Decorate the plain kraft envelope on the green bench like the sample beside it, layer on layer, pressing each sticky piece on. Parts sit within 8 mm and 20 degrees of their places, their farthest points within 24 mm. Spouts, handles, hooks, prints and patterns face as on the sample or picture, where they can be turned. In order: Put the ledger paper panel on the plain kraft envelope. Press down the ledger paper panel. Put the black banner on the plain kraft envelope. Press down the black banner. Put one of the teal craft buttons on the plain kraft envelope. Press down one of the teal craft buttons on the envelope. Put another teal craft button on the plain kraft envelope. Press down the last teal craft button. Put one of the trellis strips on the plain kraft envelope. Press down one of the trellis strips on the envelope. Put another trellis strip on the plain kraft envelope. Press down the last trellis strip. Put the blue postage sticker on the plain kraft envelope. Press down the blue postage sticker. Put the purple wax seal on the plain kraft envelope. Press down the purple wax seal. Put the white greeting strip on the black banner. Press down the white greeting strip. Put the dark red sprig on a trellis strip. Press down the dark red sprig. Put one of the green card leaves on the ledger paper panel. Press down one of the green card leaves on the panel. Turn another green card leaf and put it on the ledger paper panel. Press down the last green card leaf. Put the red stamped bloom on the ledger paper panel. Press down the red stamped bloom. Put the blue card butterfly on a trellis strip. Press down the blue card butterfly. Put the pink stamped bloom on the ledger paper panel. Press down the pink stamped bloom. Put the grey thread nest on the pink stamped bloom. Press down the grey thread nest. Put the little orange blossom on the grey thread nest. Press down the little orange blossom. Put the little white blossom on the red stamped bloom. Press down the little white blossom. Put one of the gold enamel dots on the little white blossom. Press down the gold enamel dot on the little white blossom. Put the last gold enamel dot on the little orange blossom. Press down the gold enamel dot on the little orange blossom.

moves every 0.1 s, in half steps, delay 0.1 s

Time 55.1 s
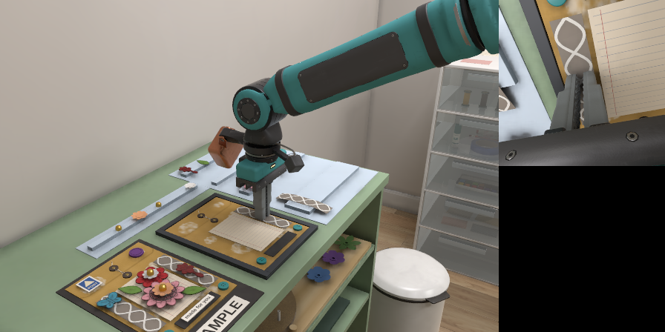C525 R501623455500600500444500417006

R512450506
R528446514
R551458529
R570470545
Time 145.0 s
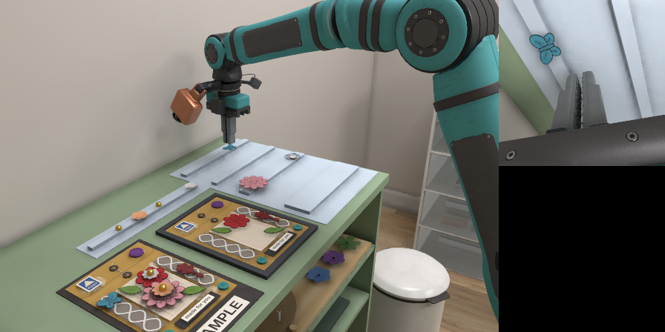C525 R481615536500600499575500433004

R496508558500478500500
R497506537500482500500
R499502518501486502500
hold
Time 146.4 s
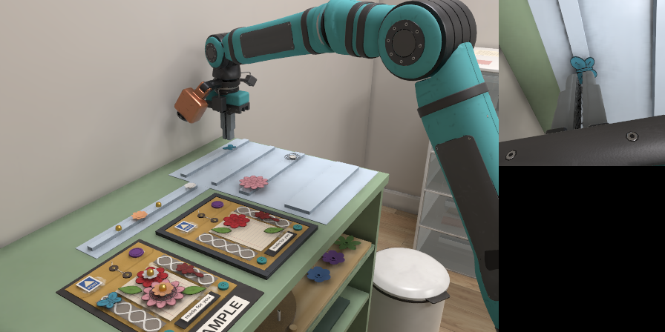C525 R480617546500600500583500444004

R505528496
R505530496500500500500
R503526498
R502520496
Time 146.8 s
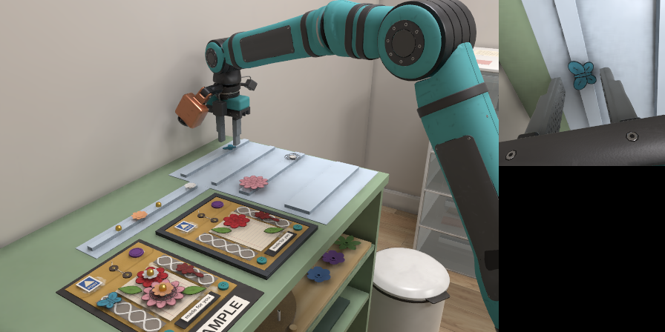C525 R481620546500600500583500444038

hold
R500504497
hold
hold
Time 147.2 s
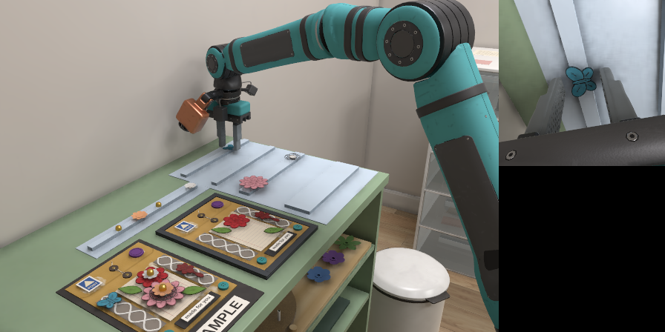C525 R481623545500600500583500444038

hold
R502496499500500500484
hold
hold
hold
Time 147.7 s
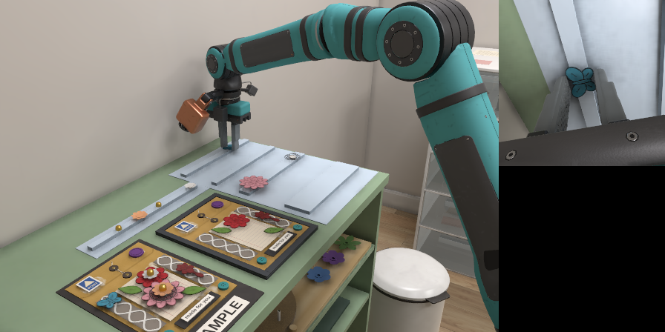C525 R481623546500600500583500444026

hold
R500488497500500500494
R501480494
R500468480
R499460461
R497458432
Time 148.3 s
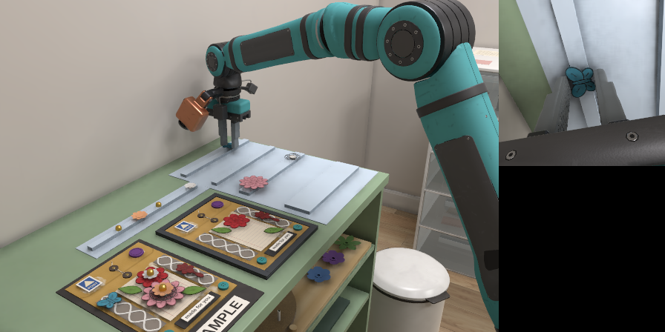C525 R481621545500600500583500444026

R495462406
R495468382
R496478366
R495484355
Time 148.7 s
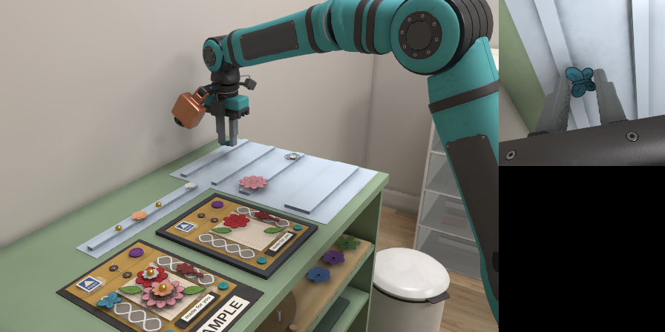C525 R480616533500600500583500444026

R495492352
R494494350
R494496350
R495496349
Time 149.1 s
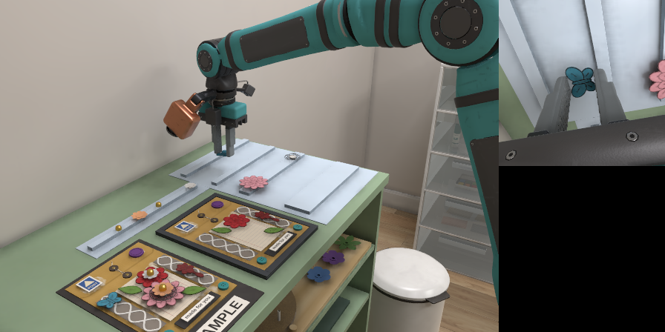C525 R479614509500600500583500444026

R494498348
R494498348
R493498349
R494496350
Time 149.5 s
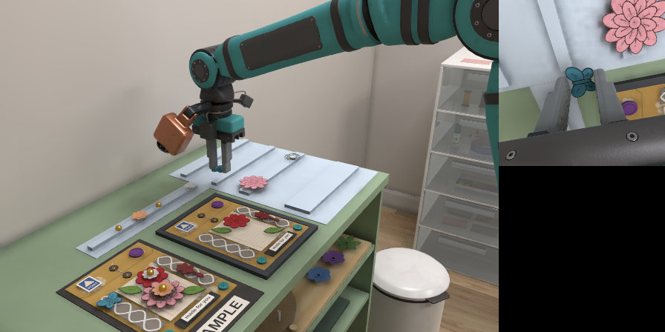C525 R478614489500600500583500444026

R494498350
R494498350
R495498352
R495500359
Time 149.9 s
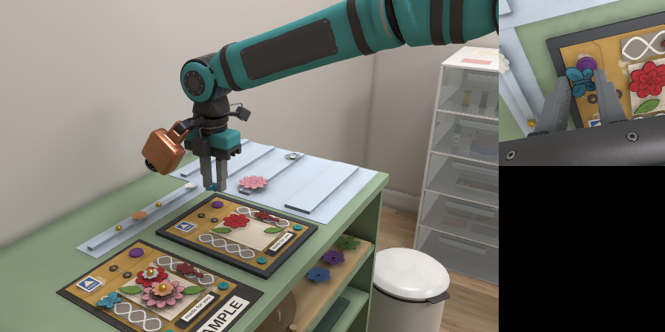C525 R476614467500600500583500444026

R495504369
R497510388
R495516406
R497522428
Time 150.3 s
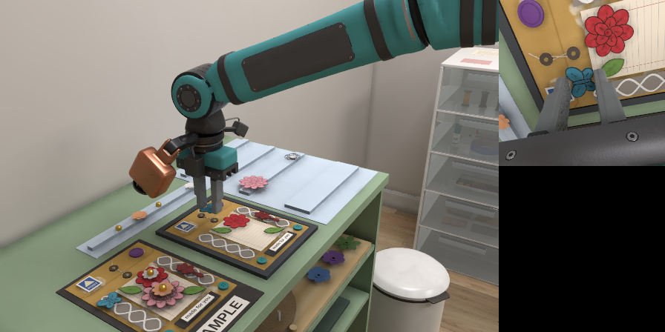C525 R475615446500600500583500444026

R498526447
R501524464
R502520479
R502518489
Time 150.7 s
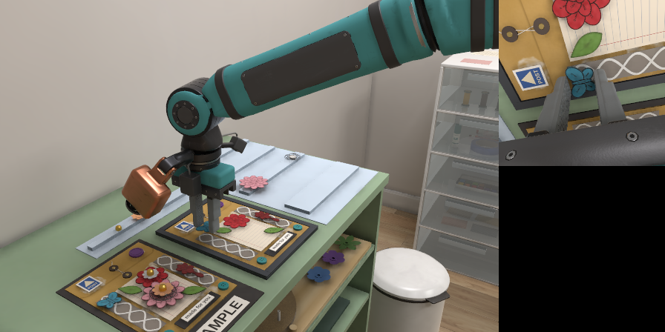C525 R475619437500600500583500444026

R501518494
R500514497
R502512499
hold
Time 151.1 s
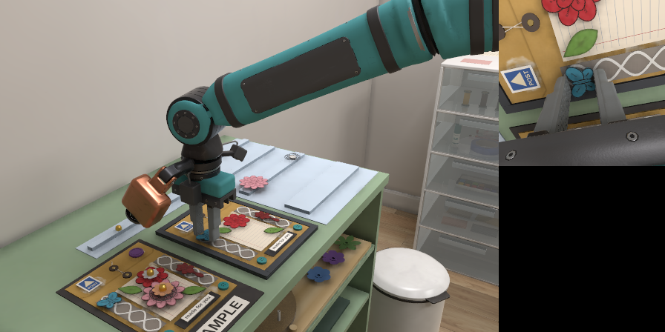C525 R475622435500600500583500444026

hold
hold
hold
hold
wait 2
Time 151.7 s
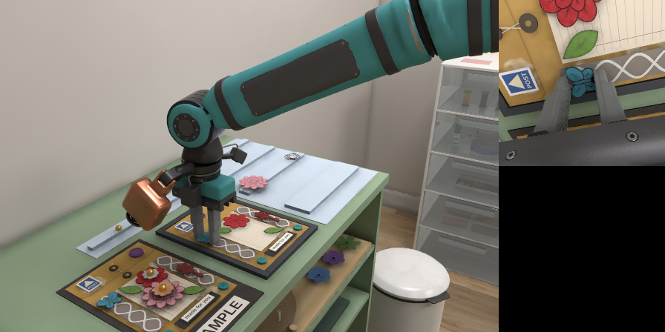C525 R475623435500600500583500444026

R501498502
hold
hold
R503498500500500500510
R503498500500500500506
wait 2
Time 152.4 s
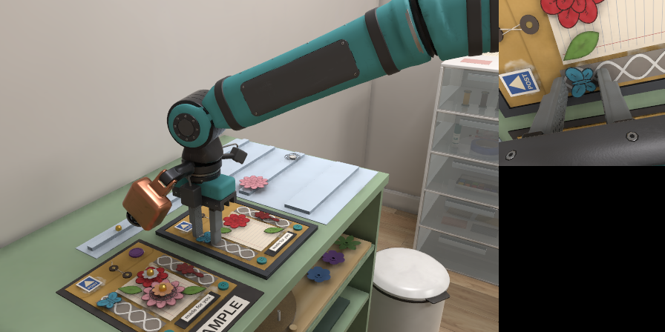C525 R475623436500600500583500444032

R502494499
R502488499
R502486499
hold
hold
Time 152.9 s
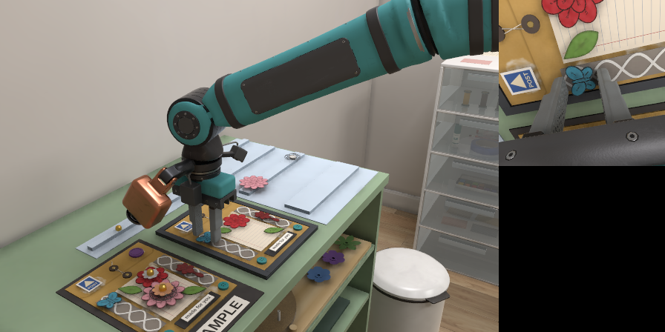C525 R475622436500600500583500444032

hold
hold
R502496499500500500475
hold
hold
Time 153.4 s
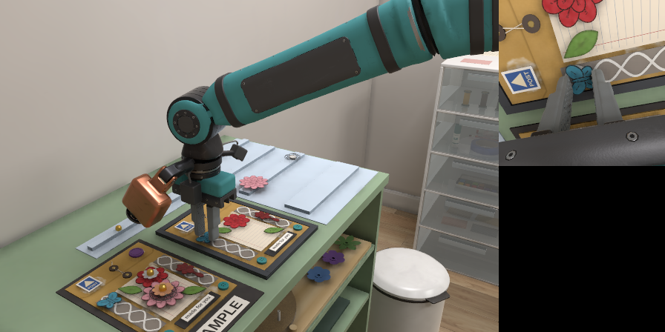C525 R475622436500600500583499444011

hold
R502500499
R502506499
R502510499
R501512502
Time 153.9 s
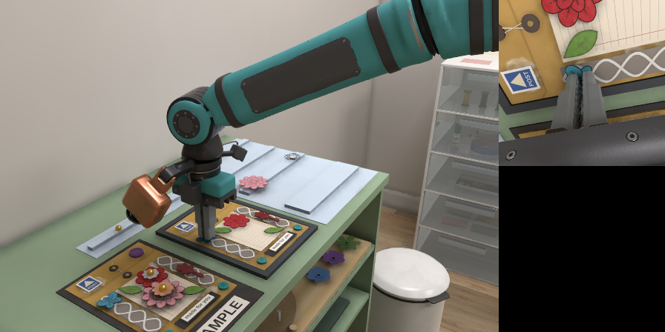C525 R475622435500600500583499444005

hold
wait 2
R503486500
R502468503
R507456512
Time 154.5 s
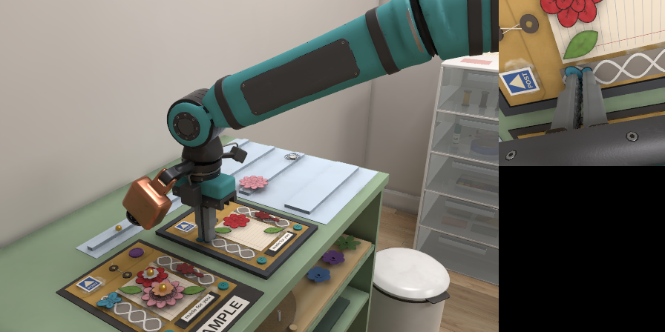C525 R475623436500600499583499444005

R513450528
R522458553
R534468579
R542480604
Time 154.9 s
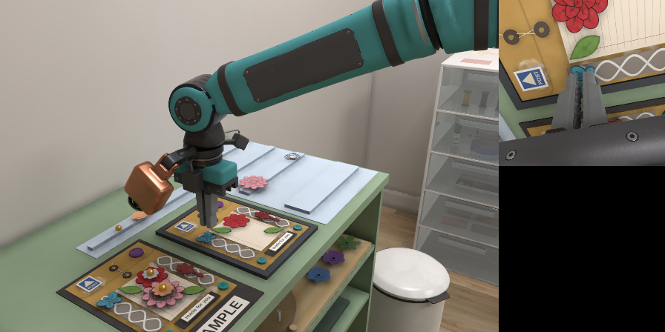C525 R476616439500600499583500444005

R548486619
R552492628
R553496632
R554498634
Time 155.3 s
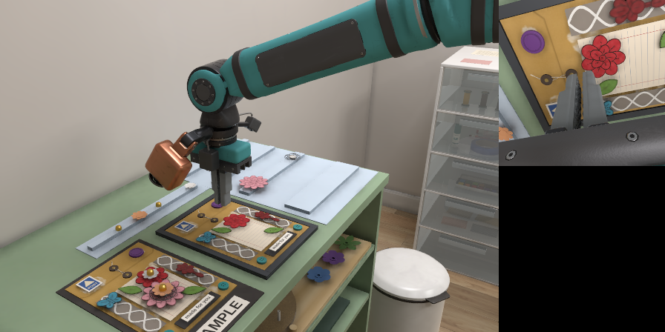C525 R483614455500600499583499444005

R553500632
R552502624
R546502613
R539504593
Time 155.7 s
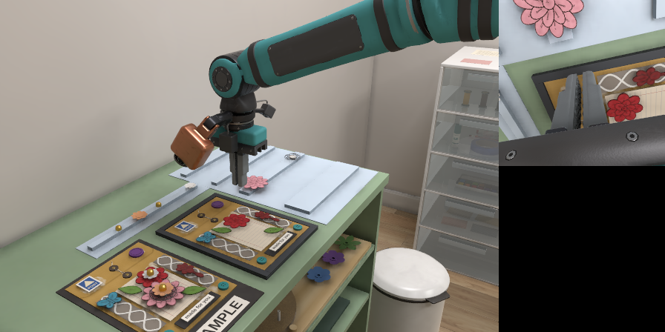C525 R490614476500600499583499444005

R532504573
R524504552
R515504534
R509502518
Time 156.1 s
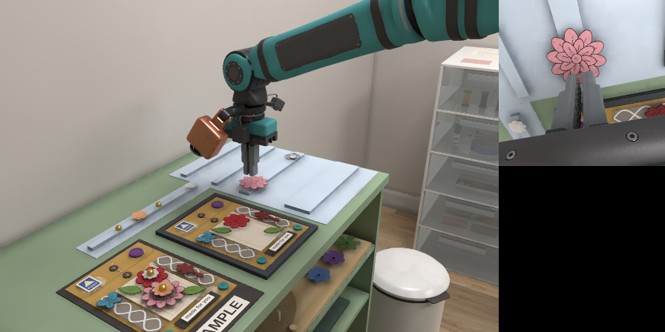C525 R496615488500600499583499444005

hold
hold
hold
hold
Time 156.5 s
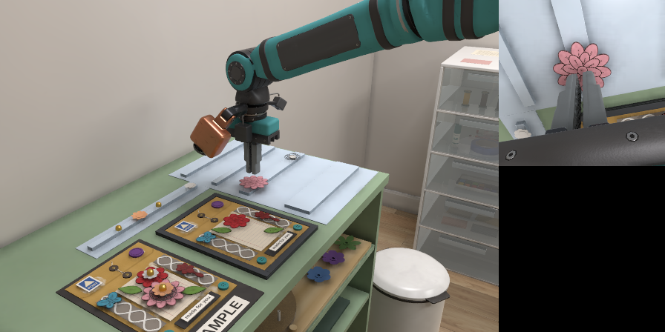C525 R497616491500600499583499444005

hold
hold
R502496496
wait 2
R500500497501500502540
R500506497501500502540
R500512497500500500540
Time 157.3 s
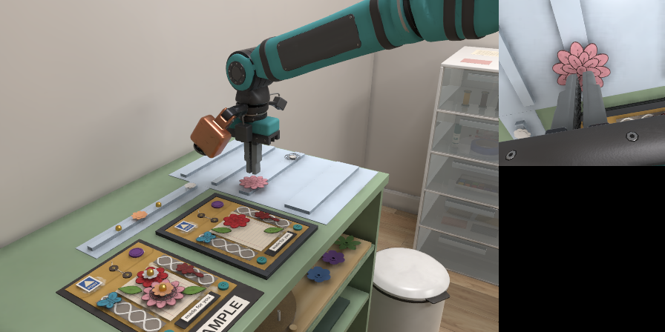C525 R497616491500600500583500444026

R500516497500500500540
R502520499500500500532
R502520499
R502520499
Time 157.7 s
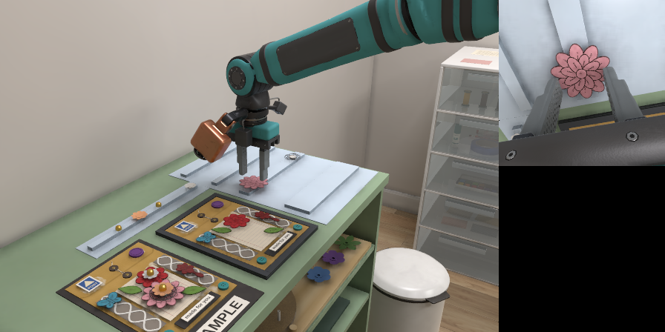C525 R497619491500600500583500444055

R502518499
R502514499
R502510499
hold
